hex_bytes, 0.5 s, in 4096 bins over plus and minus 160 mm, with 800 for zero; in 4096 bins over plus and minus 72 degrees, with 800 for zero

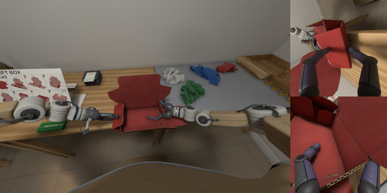R 35 537 340, -92 23 31, 19 -42 89, 99, tips 0 -58 146, 0 58 146. L -172 489 245, 73 65 20, -68 71 16, 52, tips 0 35 146, 0 -34 147. Base. Head -7 51. Camera 1374, 0 77 63, 100 0 0

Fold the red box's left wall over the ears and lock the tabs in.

80080080080080080036480080080080080080CA887317D668298E9D5794800800800800816804800800800800800
